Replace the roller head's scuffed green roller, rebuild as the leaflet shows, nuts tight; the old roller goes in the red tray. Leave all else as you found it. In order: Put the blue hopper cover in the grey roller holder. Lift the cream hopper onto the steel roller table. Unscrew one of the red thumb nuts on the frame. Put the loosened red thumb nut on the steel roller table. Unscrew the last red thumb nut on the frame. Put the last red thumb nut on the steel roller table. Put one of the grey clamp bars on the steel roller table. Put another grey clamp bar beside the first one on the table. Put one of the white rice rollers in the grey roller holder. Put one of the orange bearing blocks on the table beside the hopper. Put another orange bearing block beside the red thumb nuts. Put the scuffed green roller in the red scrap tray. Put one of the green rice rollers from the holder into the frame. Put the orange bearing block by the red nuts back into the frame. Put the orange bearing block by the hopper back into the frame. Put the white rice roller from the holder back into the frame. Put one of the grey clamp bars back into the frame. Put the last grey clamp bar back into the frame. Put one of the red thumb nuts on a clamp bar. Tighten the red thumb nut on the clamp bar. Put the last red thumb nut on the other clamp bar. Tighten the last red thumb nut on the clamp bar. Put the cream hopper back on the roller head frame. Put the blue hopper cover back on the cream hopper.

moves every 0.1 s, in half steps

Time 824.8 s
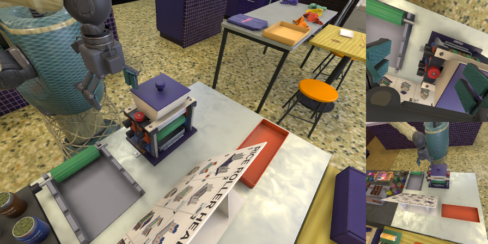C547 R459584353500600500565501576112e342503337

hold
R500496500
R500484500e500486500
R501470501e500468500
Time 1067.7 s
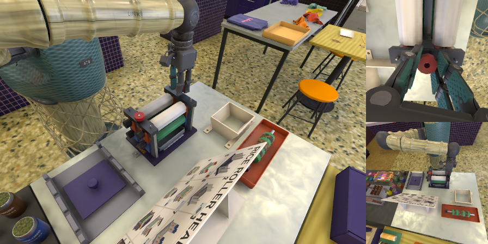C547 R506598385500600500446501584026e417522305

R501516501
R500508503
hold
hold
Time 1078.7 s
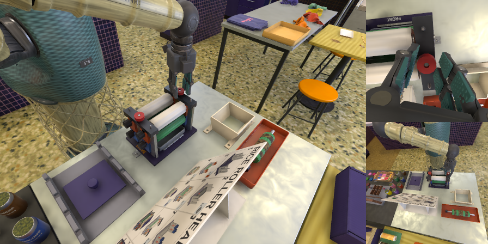C547 R506600385501600500591499542037e414507313

R501502501499394499500e508544473
R500500503497394500500e508544476
R499500501499392501500
R500500500500394500500e507540479
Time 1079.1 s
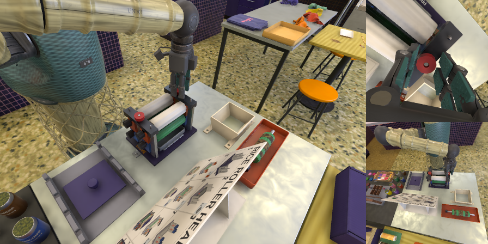C547 R506600385500600500523500597037e416516308

R500500500500394500500e507542479
R500502500499394499500e507540482
R500502503500394500500e507538485
R499500501499396501500e507536487
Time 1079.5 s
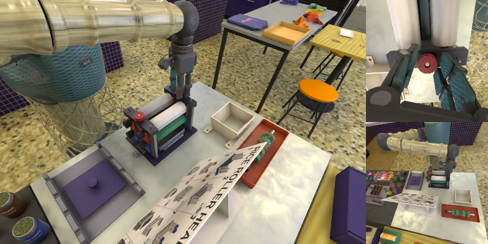C547 R506600385501600500447500585037e418525304

R500500500499394499500
R500500500499394499500e506534489
R499498501500394500500
R500502500499394501500e507534490
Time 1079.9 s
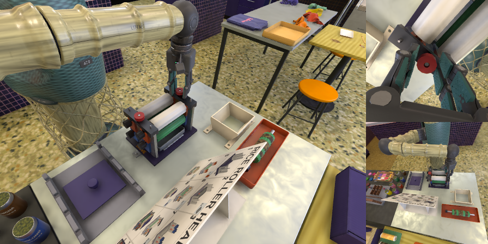C547 R506600385501600500402501522037e419532301

R501500501500394500500
R500500503500394500500e506530492
R500498500499392499500e506532492
R500502500499394499500
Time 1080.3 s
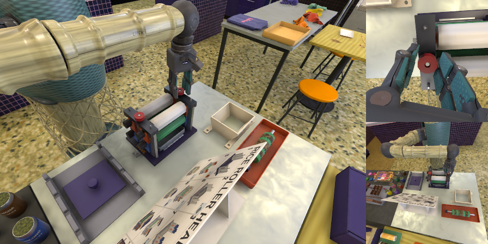C547 R506600385501600500411501454037e420539300

R501500501500394500500e506528494
R499500501499394501500e506528494
R500500500497394500500e507528496
R500500500500392500500
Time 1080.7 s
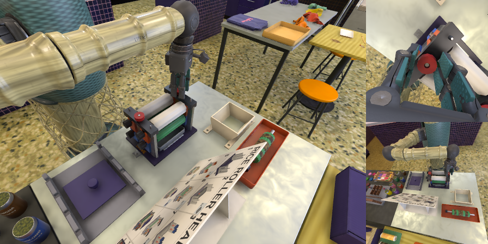C547 R506600384501600500480500402037e421544299

R500500503500392500500e504524496
R500500503500400500500e506524497
R500502500500434500500
R500500500
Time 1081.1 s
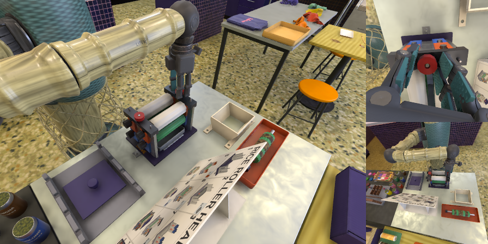C547 R506600385500600500546500411037e422549298

hold
R500500503500500500462
R500500500
hold
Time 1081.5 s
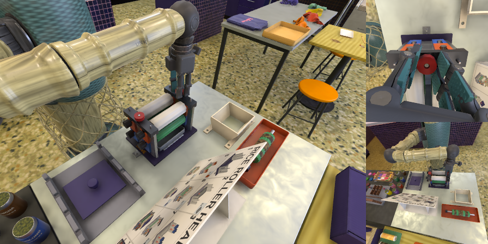C547 R506600384501600500548500412029e422549298

hold
hold
hold
R499500501500544500500e499492501
R499500501500588500500e499484504
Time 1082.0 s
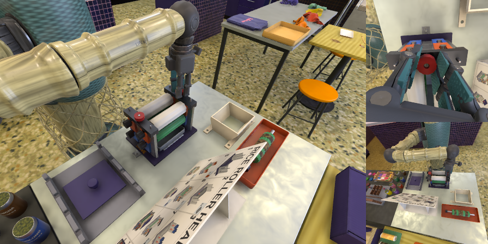C547 R506600384501600500537500407028e422548298

R499500501500606500500e497476506
R499498501500606500500e496476504
R500498503501606501500e496476504
R500498503501606501500e496474504
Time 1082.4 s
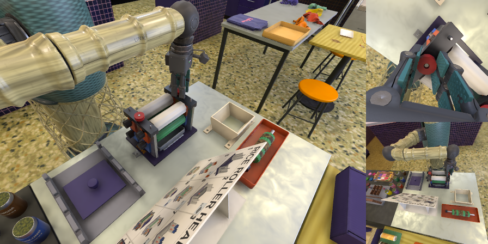C547 R506600384500600500460500408028e421543299

R500498503500608500500e496476504
R500498503500608500500
R500498503501606499500e493470507
R500498503501608499500e493470507
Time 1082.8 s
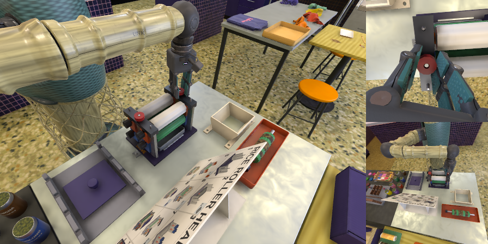C547 R506600384500600499410500456028e420537300

R500498503501606499500e494470508
R501498504501606499500e494470508
R503498503501606499500e494472508
R503498503501608499500
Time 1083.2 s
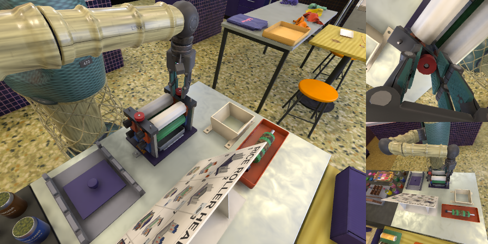C547 R506600384500600499409500542028e419530302

R503498503501608499500e493468510
R503498503501606499500
R503498503501606499500e493466513
R501496501501608499500e491464514
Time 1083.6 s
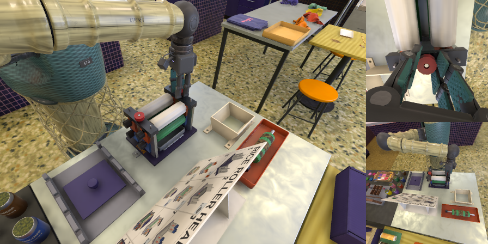C547 R506600385500600499467501594028e417523305

R501496501501608499500e493464515
R503496500501606499500
R503496500501606499500e491460520
R503496500501606499500e491462520
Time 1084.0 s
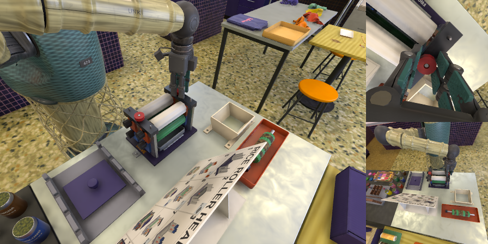C547 R506600385500600499544501590028e416514309

R503496500501608499500e491458522
R503496500501608499500e491456525
R501496501500610497500e490454529
R500496500500612497500
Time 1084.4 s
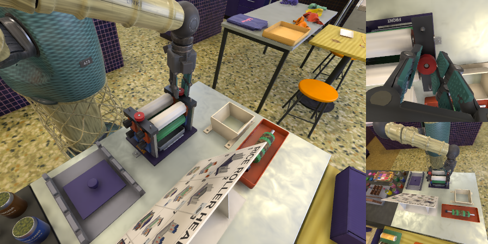C547 R506600385500600500595500530028e415505315

R500496500500612497500e489446538
R500496500500612497500
R500496500500608497510e491448545
R500494500499572499509
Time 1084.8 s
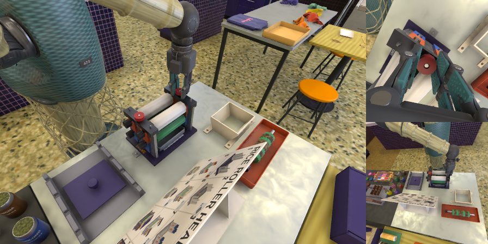C547 R506601385500600500587500450029e413494324

R500494500
R499500499500504500500
hold
hold
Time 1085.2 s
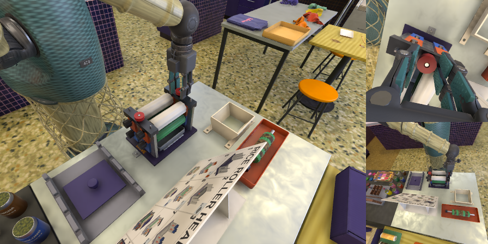C547 R506600384500600500580500440037e413492326

hold
R501498501499454499500e503522477
R500500500499408499500
R499502499500390500500e507554452
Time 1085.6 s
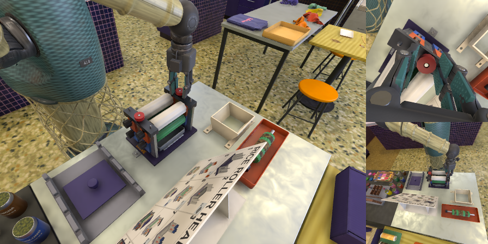C547 R506600385501600500595499470037e413496322

R500500500499388501500e508558453
R501500501499388501500
R501502501500388500500e506550466
R499500501500390500500e506552466
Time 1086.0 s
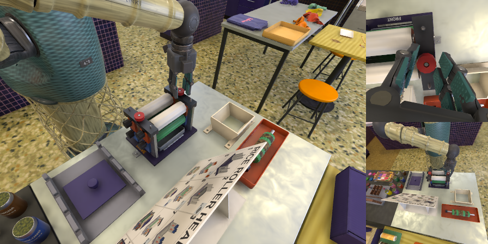C547 R506600385500600500586500551037e415508313

R499500499500392500500e508548470
R500500500499394499500e508542476
R500502503499394499500e507542479
R500502503499394501500e507540482
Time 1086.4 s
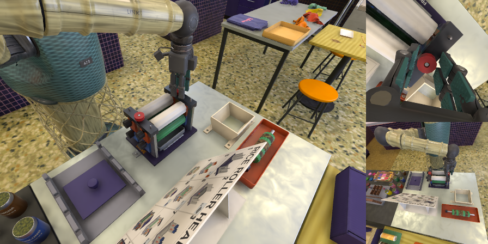C547 R506600385501600500533500594037e416517307

R500500500499394501500e507538482
R500500500500394500500
R501500501500392500500e505536485
R499500501500392500500e506538486
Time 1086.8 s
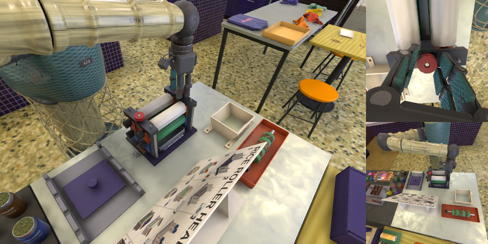C547 R506600385500600500456500590037e418525304

R500500500499394499500e506536486
R500500500499394499500e506532489
R500500503499394501500e507534490
R501500501500394500500
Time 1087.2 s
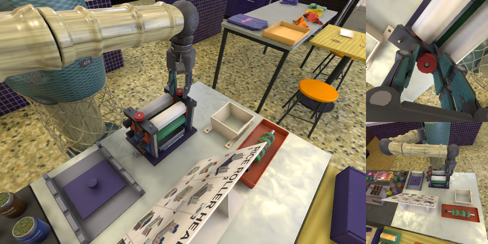C547 R506600385500600500402500522037e419533301

R500500500500394500500e506530492
R499500501499394499500e506532492
R500500500499394499500e509532495
R500502500499394501500
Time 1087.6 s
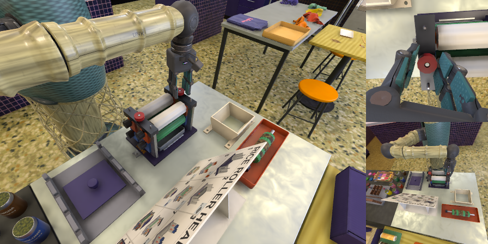C547 R506600385501600500416501446037e420539299

R501500501500392500500e506526494
R500500503500394500500e506530494
R500500500500394500500e503526494
R500500500500394500500e504524496
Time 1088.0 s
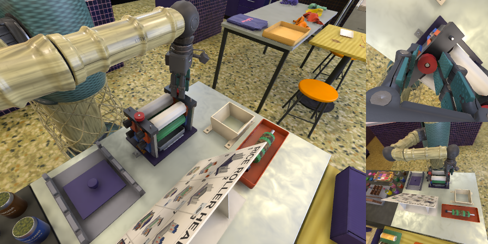C547 R506600385500600500470500405037e421545298

R500498503499392499500e506524497
R500502503499398499500
R500502500499434501500e504514499
R500498500500476500500
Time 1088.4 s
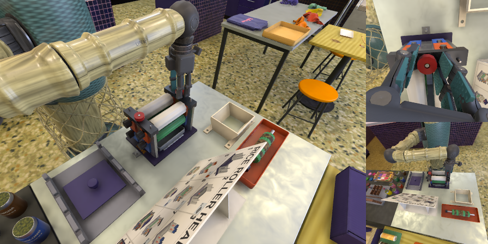C547 R506600385500600500546500411037e422549298

hold
R499500501500500500463
hold
hold
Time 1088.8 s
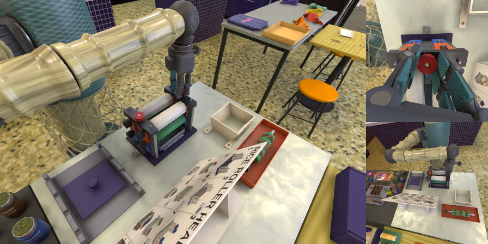C547 R506600385501600500548500412029e422549298

hold
hold
hold
R501500501500544500500e499492501
R501500501500588500500e497482503
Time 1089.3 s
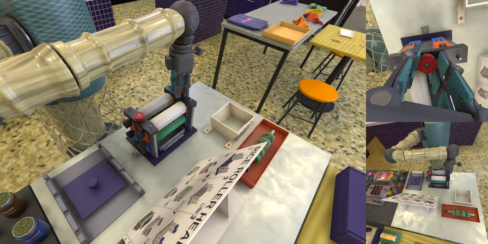C547 R506600385501600500528500404028e422549298

R501500501500606500500e494476503
R501500501500606500500e494476503
R501500501500606500500e494476503
R501500501501606499500e494476503
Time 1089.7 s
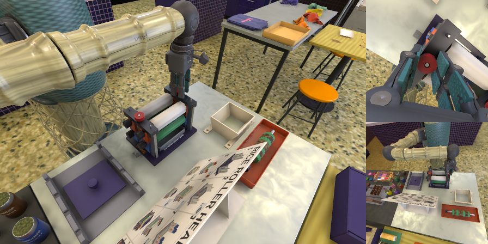C547 R506600385500600499451500413028e421543299

R501500501501608499500
R501500501501608499500e493474504
R501500501501606499500
R501500501501606499500e493476504
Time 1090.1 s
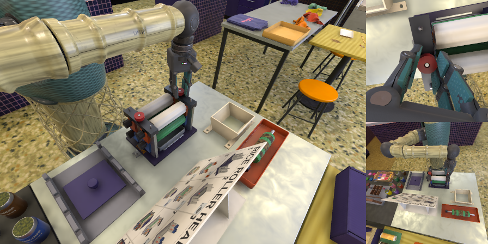C547 R506600385500600499403500474028e420537300

R501498501501606499500e493478504
R501498501501606499500
R501498501501608499500e491472505
R501498501501606499500
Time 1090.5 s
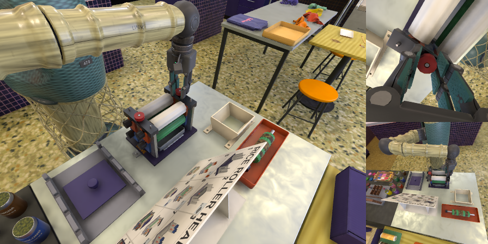C547 R506600385500600500414500551028e419531302

R501498501501606499500e491468508
R501498501500608497500e493468510
R501498501500606497500
R501498501501606499500e493462515
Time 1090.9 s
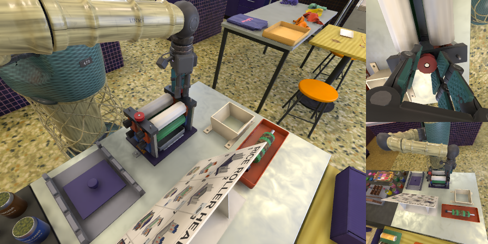C547 R506600385500600500476500597028e417524305

R501498501500606500500e493464515
R501498501500606500500e493462518
R501498501500606500500e493460521
R501498501500606500500e493460521
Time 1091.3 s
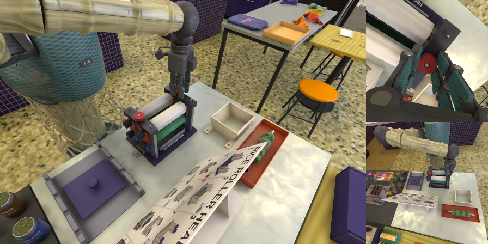C547 R506600385500600500543500590028e416516308

R501498501500608500500e492456524
R501498501501608499500e492454527
R501496501501610499500e492454530
R501496501501612499500
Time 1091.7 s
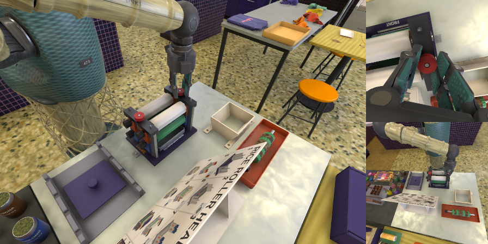C547 R506600385500600500598500520028e415506314

R501496501501612499500e491450537
R501496501501612499500e492452538
R501496501501606499510e492450541
R501496501500570500509
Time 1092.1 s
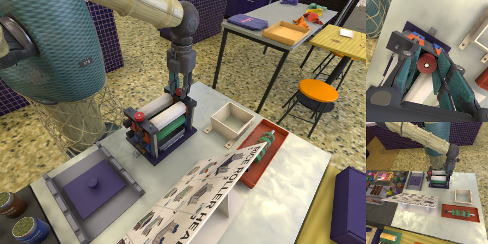C547 R506600385500600500584500445038e413495323

R501496501500528500500
hold
hold
hold
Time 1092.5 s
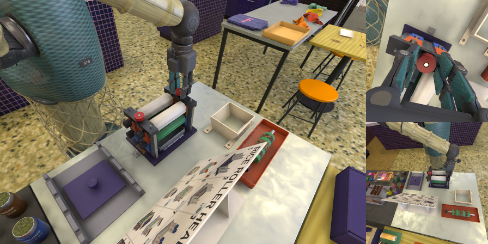C547 R506600385500600500581500441037e413493325

R499500501
hold
hold
R500500500500456500500e502524479
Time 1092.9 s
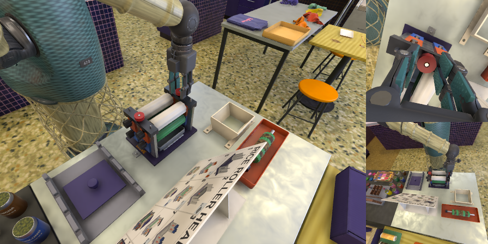C547 R506600385500600500583500444037e413493325

R501500501499414499500e504544460
R500502500499398499500e507550458
R500500500500398500500e506548461
R500500503499398501500e508548465
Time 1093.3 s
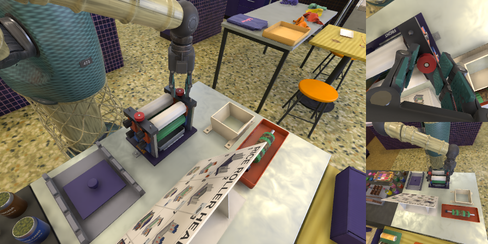C547 R506600385501600500600499506037e414503316

R500500500499396501500
R500500500500398500500e506544472
R500500500500396500500e505546470
R500500500499396499500e508546473
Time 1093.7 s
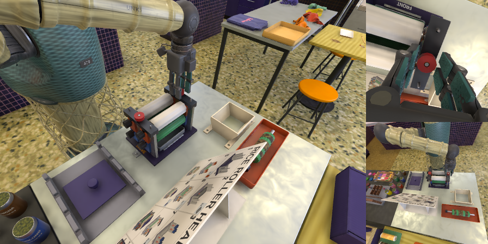C547 R506600384500600500560500580037e415513310

R500500500499396499500
R500502503500398500500e507538482
R499502501499398501500e507540482
R500500500499398501500e509540483
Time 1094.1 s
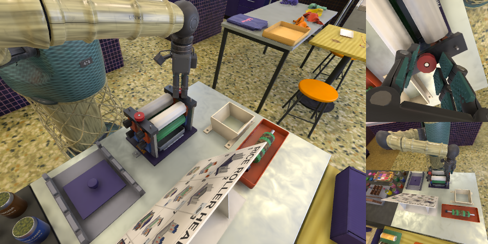C547 R506600385500600500487500599037e417521306

R500500500500398500500
R500500503500398500500e506534486
R500500503499396499500e507536487
R500502500499396499500
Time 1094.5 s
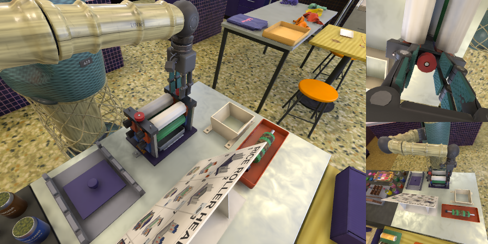C547 R506600385501600500422501562037e418529303

R500500500500398500500e504530490
R499498501500398500500e507534490
R500500500499396499500e507536490
R500502500497398500500
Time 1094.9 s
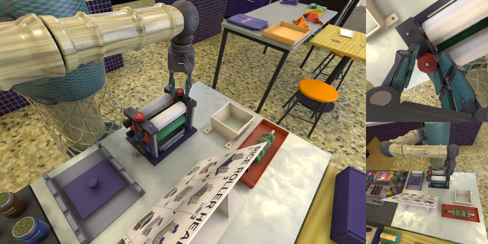C547 R506600385501600500400501500037e419536300

R501500501499404501500e506526494
R501500501500440500500
R500500500500478500500
hold
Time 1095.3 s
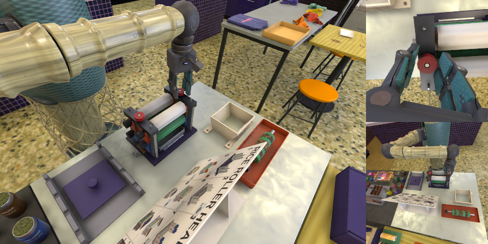C547 R506600384500600500411500455037e420539300

R500500503500500500463
hold
R500500500
hold
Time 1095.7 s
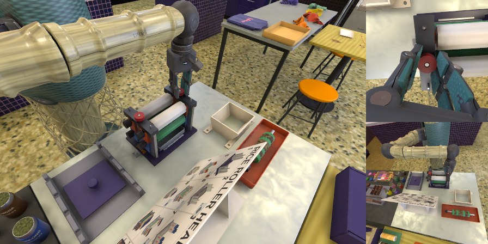C547 R506600385500600500411500455027e420539300

hold
hold
R501500501500546500500e497486503
R501500501500590500500e494474506
R501500501500606500500e494472506
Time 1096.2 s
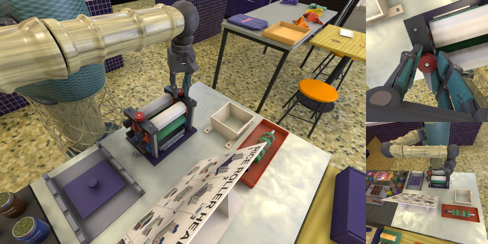C547 R506600385500600500401500486027e420536300

R501500501501606499500e493472507
R501498501501606499500e494472508
R501498501500606500500
R501498501501606499500e493466510
